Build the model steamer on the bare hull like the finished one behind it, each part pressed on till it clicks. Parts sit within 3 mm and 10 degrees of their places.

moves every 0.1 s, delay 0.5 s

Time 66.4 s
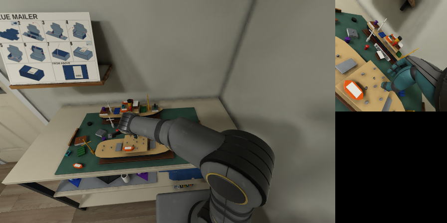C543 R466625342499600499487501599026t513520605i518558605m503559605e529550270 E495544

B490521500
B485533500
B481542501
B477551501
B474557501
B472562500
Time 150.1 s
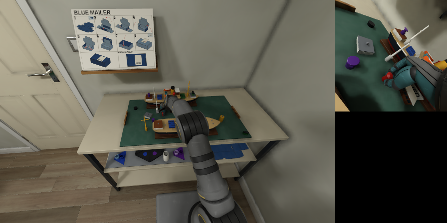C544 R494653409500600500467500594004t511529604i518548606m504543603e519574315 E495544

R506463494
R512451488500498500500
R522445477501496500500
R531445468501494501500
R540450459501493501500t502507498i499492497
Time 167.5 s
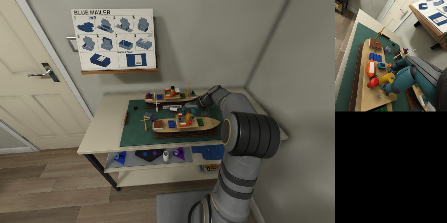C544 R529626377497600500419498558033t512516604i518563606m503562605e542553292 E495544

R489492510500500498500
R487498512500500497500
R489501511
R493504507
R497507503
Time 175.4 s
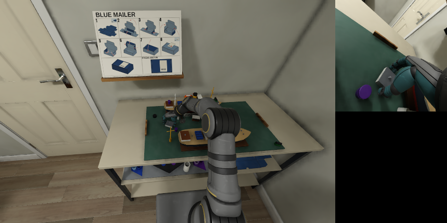C544 R505656382500600500407500537055t513506605i518576606m504571606e539571308 E495544

Ri500498499
Ri500496500
Ri500495500
Ri500495500
Ri500495500
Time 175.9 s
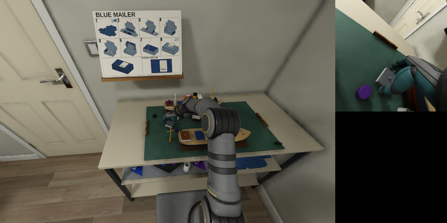C544 R505656382500600500407500537049t513508605i517573606m503566606e539571308 E495544

Ri500495500
Ri500498500
Rt500505500m500499500
Rt500509500i500497500m500497500
Rt501512499i500494499m500497499
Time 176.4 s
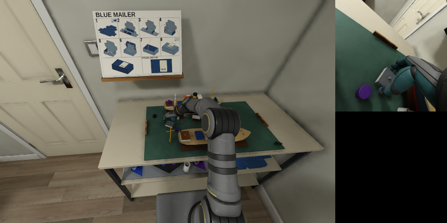C544 R505656382500600500407500537047t513507605i517567605m504566605e539571308 E495544

Ri500493499m500497499
Rt501511499i500491499m500495499
hold
Ri500492499
hold
hold
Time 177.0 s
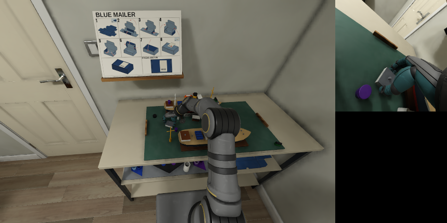C544 R505656382500600500407500537044t513509605i518565605m504566605e539571308 E495544

R501489500
R504476500500501500500
R516461500500504500500
R531453499500509500500
R551456499500515500500
R567463498500520500500
R579473498500523500500
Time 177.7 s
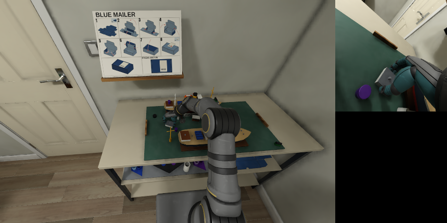C544 R505655382500600500407500537043t513509605i518565605m504565605e539571307 E495544

R585479498500525500500
R587483497499525500500
R587485494499526500500
R586485489500526500500
R585485483500527499500
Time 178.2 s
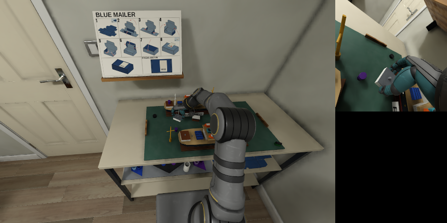C544 R520640382500600500414500551043t513509605i518565605m504565605e542563300 E495544

R584485475500526499500
R581485469499526499500
R580485464499526500500
R578486461500526500500
R578491460500526500500
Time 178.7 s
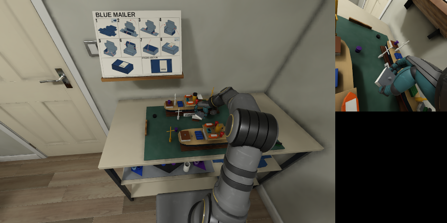C544 R553633379500600500436500577043t513509605i518565605m504565605e548559293 E495544

R575498461500525500500
R563514467499521499500
R547528474499516499500
R528534484499510499500
R515531492
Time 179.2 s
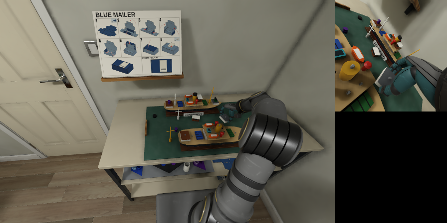C544 R584627367500600500467500594043t513509605i518564605m504565605e552556284 E495544

R505521497500502500500
R502512500
Re499501504
hold
hold
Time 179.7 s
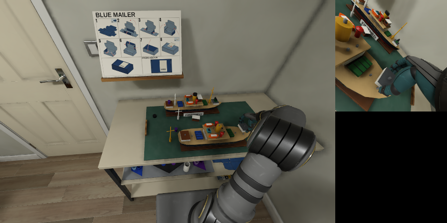C544 R605634356500600499490501599043t513509605i518564605m504565605e556556282 E495544

hold
hold
hold
hold
R500499500
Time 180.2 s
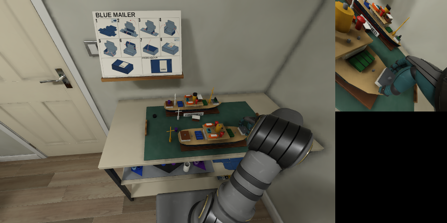C544 R606639355500600499491501600043t513509605i518564605m504565605e558557284 E495544

hold
hold
R500501501
R500503502501500500500
R500505502
R500506501
R500507500
R500507500
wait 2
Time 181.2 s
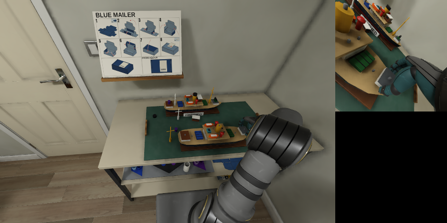C544 R606639356500600500491500600043t513509605i518564605m504565605e557557285 E495544

hold
hold
hold
hold
hold
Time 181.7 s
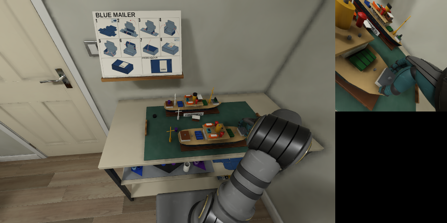C544 R606641356500600500491500600043t513509605i518565605m504565605e558558285 E495544

R499500500
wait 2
Rt501509500i499494499m500497500
Rt500503500i500498500m500499500
Rt500499500i500501500m500501500
Rt500499500
Rt501498500i500502500m500502500
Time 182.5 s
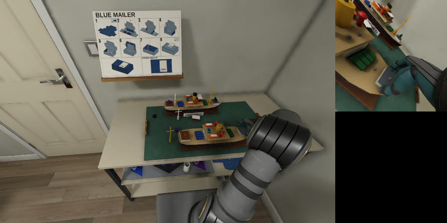C544 R606642356500600500491500600043t513509605i518565605m504565605e558558285 E495544

Rt501498500i500502500m500502500
Rt501495500i500507500m500506500
Rt500497500m500506500
Rt500499500
Rt500501500
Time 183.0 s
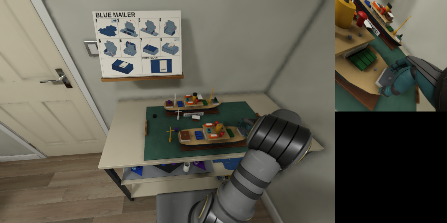C544 R605642356500600500491500600047t512507605i518566606m503567605e558558285 E495544

R500498501
R500491501t500501500
R500483501
R500480500
R500482502
R499489510
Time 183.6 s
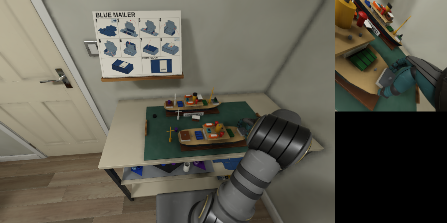C544 R605642356500600500491500600057t513504605i518573606m503573605e558558285 E495544

R499494520
R499499524
R499501522
R499505514
R499507508
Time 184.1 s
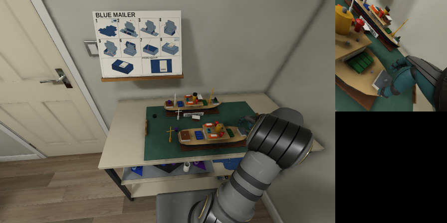C544 R605636356500600500491500600056t513504605i518573606m503573605e557557284 E495544

R500511503
R500513501
R500515500
R500517500t500501500
R500517500
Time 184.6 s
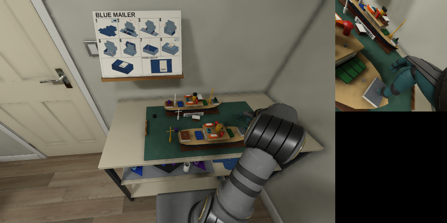C544 R605636363500600500491500600056t513504605i518573606m503573605e558559287 E495544

hold
Rt501503501
Rt499506501
Rt499507501
Rt499508501
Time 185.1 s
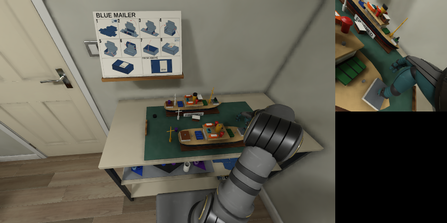C544 R605638364501600500491500600057t512504604i518573606m503573605e559560289 E495544

Rt499510501
hold
Rt499511501
R500512501t499512501
R500514502t499513501
R500515502t499513500
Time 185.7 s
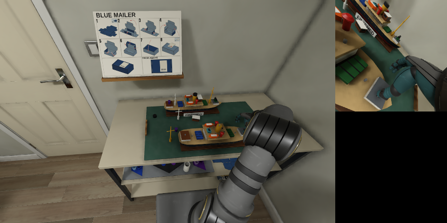C544 R605639364501600498491502600060t513501604i518573606m503573605e559560290 E495544

Rt499514500
Rt499515500
Rt499516500
Rt499516500
Rt499517500
Rt499518500
R500514502
R500513502t499511501i500498500m500497500
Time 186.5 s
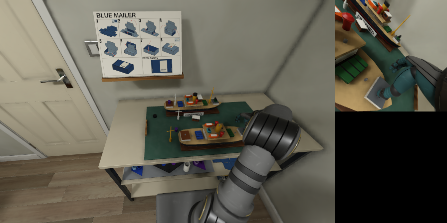C544 R605638367501600497491503600060t513501604i518573606m503573605e559559293 E495544

R500506501502500501500t500510501m500498500
R498497500501500500500t501524499i500488499m500494499
R494488501501499500500t503541493i500477497m500489498
R486479505502497500500t504552484i499472493m500485497
R469473512502493500500t499498500i500508501m500503501
R452472515501490500500
R434476519501486500500
R423479522500484500500
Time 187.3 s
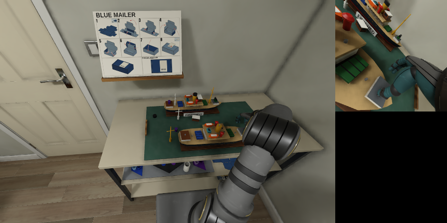C544 R605639363501600496492504600050t513505604i518565605m503569605e559560290 E495544

R418482524500482501500
R416484524500481501500
R415485525501481501500
R414487525501481501500
R415491525501481500500
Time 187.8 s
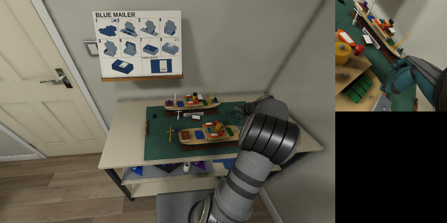C544 R590630368501600498481503598043t513512605i517568606m503569605e553557286 E495544

R415498525500481501500
R415508525500482501500
R416517525500482501500
R418526524501482501500
R419531524501482501500
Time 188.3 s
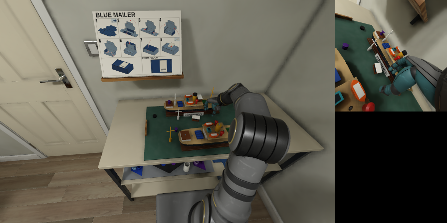C544 R557624377501600499457502590046t513510605i518568606m503569605e546555285 E495544

R420534523501483501500
R420535523501483501500
R421535523501483501500e473538538
R422535523501483501500
R429534521501484501500
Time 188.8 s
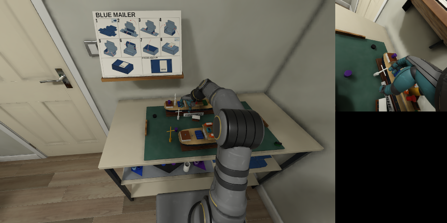C544 R525628387501600499436502577046t513510605i518568606m503569605e541559293 E495544

R438532518501486501500
R454528513500490501500
R470523509500494501500
R484516505
hold
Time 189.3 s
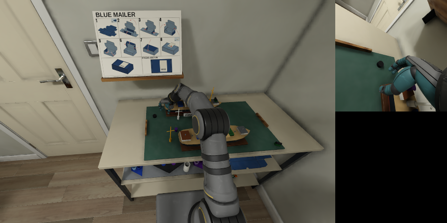C544 R495642396501600500420501561046t513510605i518568606m503569605e532571307 E495544

R498503500501499500500
R500500500
hold
hold
hold
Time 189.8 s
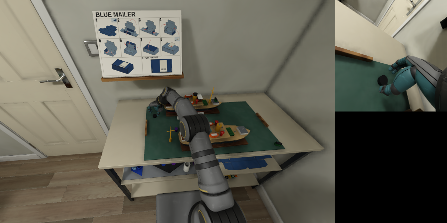C543 R474648408500600499414500552046t513510605i518568606m503569605e519584324 E495544

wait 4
R501499500
hold
hold
R503504499t500508500i500495500m500495500
R503508499
R503513499t500507500i500495500m500495500
R502514499t500505500i500494500m500495500
Rt500504500i500494500m500495500
R501506500t500504500i500493500m500495500
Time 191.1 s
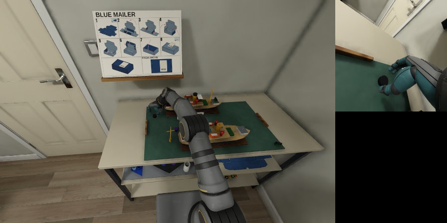C543 R474649408500600500414500551046t513510605i518568606m503569605e519584324 E495544

Rt500504500i500493500m500495500
Rt500505500i500493500m500495500
R501500500t499500500i500498500m500495500
Ri500499499m500495500
Rt500505498i500494498m500499499
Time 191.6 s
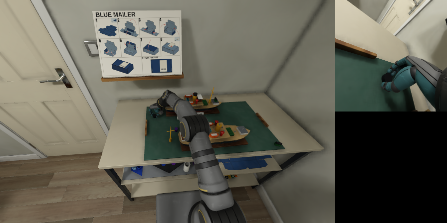C543 R475653408500600500414500551027t513520605i518559606m503561605e519585325 E495544

Rt501511497i500492498
Rt501512497m500500499
Rt501510498m500498499
hold
Ri499492498
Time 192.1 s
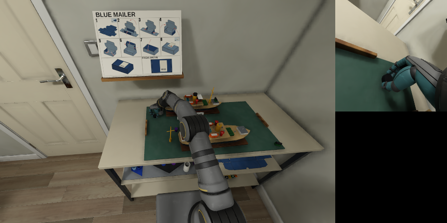C543 R475654408500600500414500551023t512520605i518555606m503555606e520585325 E495544

hold
hold
R505490498
R511480495
R525471487500501500500
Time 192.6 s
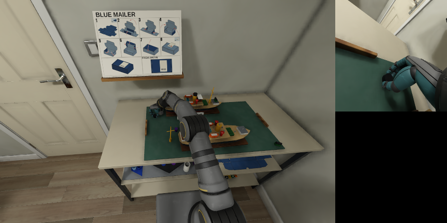C543 R475654408500600500414500551021t512522604i518554606m503556605e520585325 E495544

R540467479
R555467471499502500500
R565469465
R569471462499502501500t502511498
R572472460t502512497i499491497m500497499
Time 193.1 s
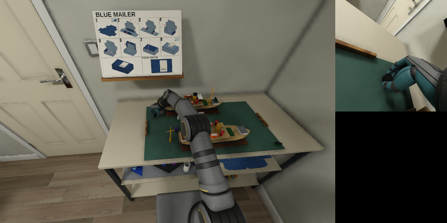C543 R476651407500600500414500551021t512522604i518554606m503556605e520584324 E495544

R572472460499502500500t502513497
R573472460
R573472461499502500500
R573472461
R573473461499502500500
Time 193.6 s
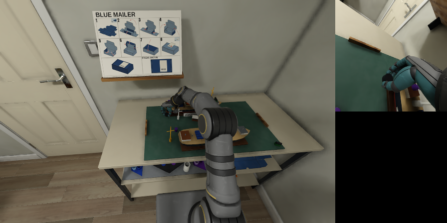C543 R497639396500600500415500553020t513522605i518554606m503556605e531566313 E495544

R573473461
R573473461499502500500
R572473462
R567476464
R559480468499501500500
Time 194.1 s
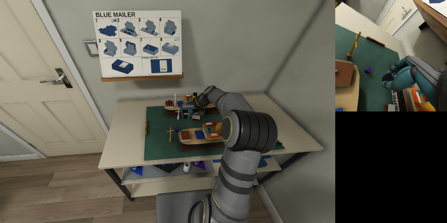C543 R525628381499600500417499555020t513522605i517554606m503556605e539555298 E495544

R546489475
R532497483
R519502490500501500500t501510498i500492498
Rt501509498i500493498m501498499
hold
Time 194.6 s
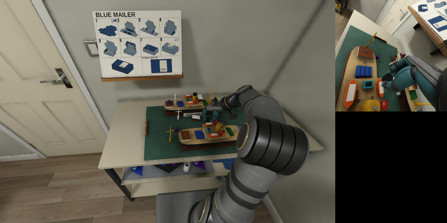C543 R552618366499600500418499557020t513522605i517554606m503556605e542550287 E495544

hold
Rm500498500
hold
hold
hold
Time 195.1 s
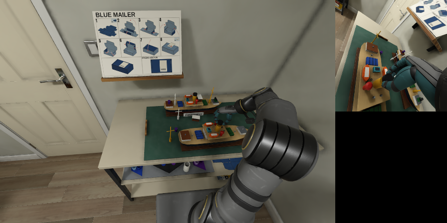C543 R562617360499600500418499558020t513522605i518554606m503556605e544550285 E495544

hold
hold
hold
hold
hold
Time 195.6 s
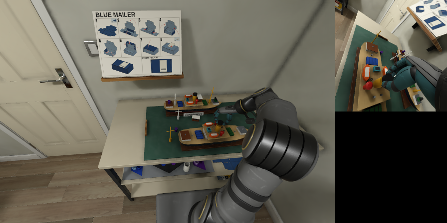C543 R562617360499600500418500558020t513522605i518554606m503556605e544550285 E495544

R500500501
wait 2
R500502502
R500503502
R500505502
R500506501
R500507501
R500506501
R500504501
hold
R500501500
hold
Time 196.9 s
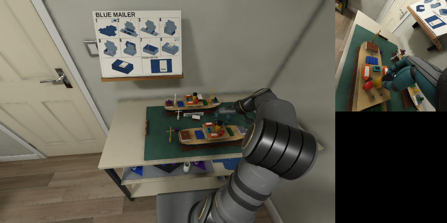C543 R562618361499600500418500558020t513522605i518554606m503556605e545550285 E495544

hold
Rt500507498i499495499
Rt500502500i500498500m500499500
Rt500499500i500501500m500501500
Rt500499500m500502500
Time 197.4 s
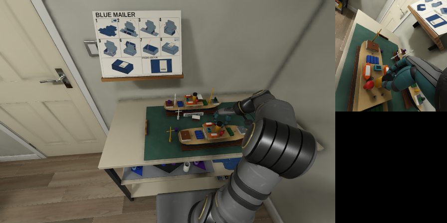C543 R562620361499600500418499558020t513522605i518554606m503556605e545550286 E495544

Rt500499500i500502500m500502500
Rt500498500i500502500m500503500
Rt500495500i500507500m500506500
Ri500507500
Rt500497500
hold
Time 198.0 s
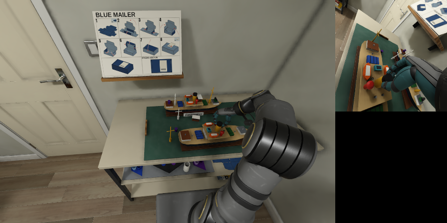C543 R562620361499600500418499558023t513520605i518555606m503557605e545550286 E495544

hold
Ri500500499
R500499501
R500494501
R500489501
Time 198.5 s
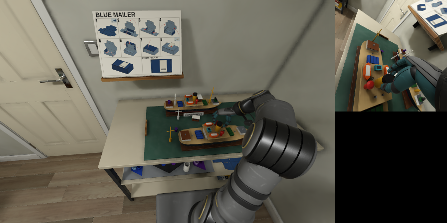C543 R562620361499600500418500558035t513515605i518563606m503563605e545550286 E495544

R500487500
R499489501
R494493505
R489497510
R487499512
R489501511
R493503507
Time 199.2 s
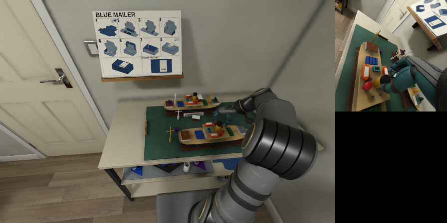C543 R562617361499600500418500558035t513515605i518563605m503563605e545550285 E495544

R496506504
R498509502
R500510501
R500512500t500501500
R500514500
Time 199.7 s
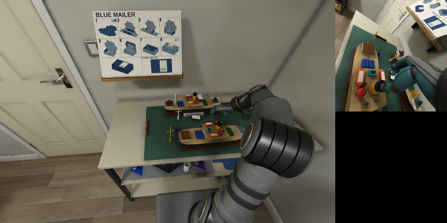C543 R559616364499600500418500558036t513515605i518563605m503563605e544550286 E495544

Rt500502500
Rt500502500
R501513501500500501500
hold
hold
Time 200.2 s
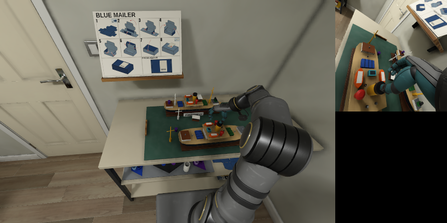C544 R563620357500600500418500558036t513514605i518563605m503563605e550553280 E495544

Rt501503501
hold
hold
R500505501500500501500t500501501
R499498501t501509499i499494499m500496499
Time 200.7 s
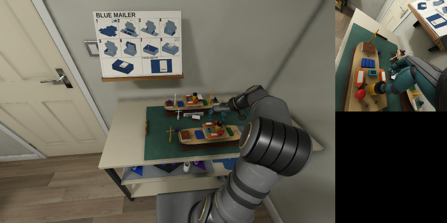C544 R563621358502600499419502558036t512515604i518563605m503563605e549553280 E495544

R494493503t502522495i499485497m500492498
R486489504501499501500t504535487i499478493m500487496
R472495508501498501500t499495501i500504501m500501501
R457507512
R446522515500497501500t498481505
R439531517500497501500
R436536517500497501500
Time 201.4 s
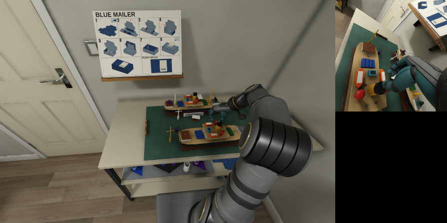C543 R557617365502600499419502558014t514529602i517553603m503558604e543550286 E495544

R435538517500497501500
R436539517501497501500
R437541517501497501500
R445541515501497501500
R454540512
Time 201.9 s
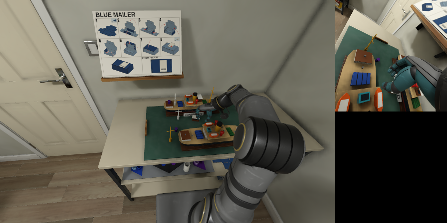C543 R540622370501600499417502555029t512519604i517560605m503560605e541550287 E495544

R469534508
R481528505
R491518502500499500500
hold
R500503501
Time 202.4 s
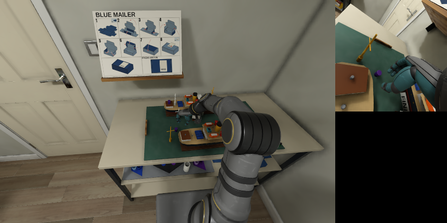C543 R516637376500600499415501552030t512518604i517560605m503560605e538553295 E495544

hold
hold
hold
hold
hold
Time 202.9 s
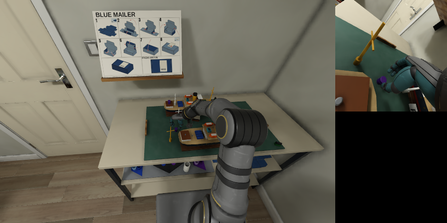C543 R509646378500600499414500551030t512518604i517560605m503560605e538557302 E495544

hold
R501505500e497501502
R502510500501500500500
R502516500
R501518500
R501518500
R501515501
R500510500
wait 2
